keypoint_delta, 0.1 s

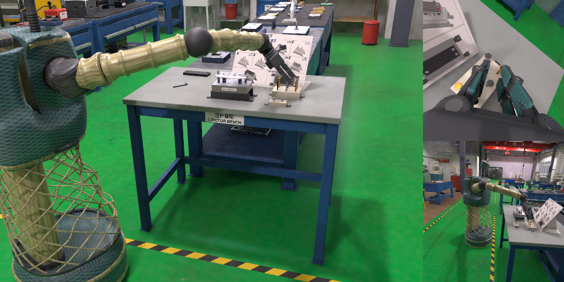R 369 593 2009, 63 77 9, 14 0 -99, 26. Base. Camera 706, -1 42 91, 100 3 0

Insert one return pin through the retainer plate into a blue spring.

R499508500501499500501499500 B500500500
